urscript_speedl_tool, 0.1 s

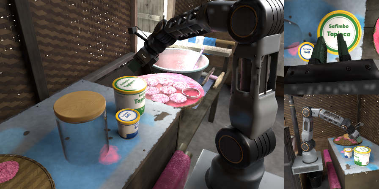R -26 351 829, -60 77 23, 35 -1 94, 25. Camera 583, 1 50 86, 100 -1 0

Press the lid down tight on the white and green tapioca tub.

speedl(in_tool([-0.079, -0.085, -0.147, 0.05, -0.02, 0.05]), a=5)
rq_move(78)
